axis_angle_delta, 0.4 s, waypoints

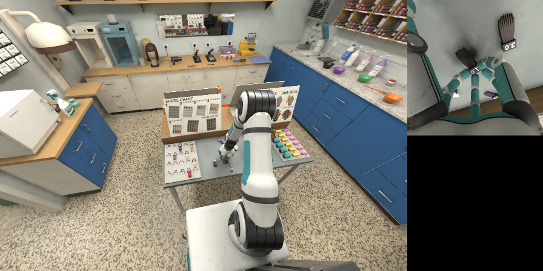R 540 -90 32, 12 2 -99, 99 12 12, 93, tips 0 -119 127, 17 -3 144, 13 18 147, -13 18 147, -18 -4 144. Base. Head -11 48. Camera 20 171 906, 65 -12 -75, -19 -98 0

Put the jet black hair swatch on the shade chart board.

position: 3.2 7.4 3.2; rotation: -0.15 0.09 -0.98 0.9; gripper: 9.3; thumb: 0.0 0.0 0.0; index: -1.4 0.1 -0.8; middle: 0.0 0.0 0.0; ring: 0.0 0.0 0.0; little: 1.4 0.1 -0.8
base: 0.0 0.0 0.0
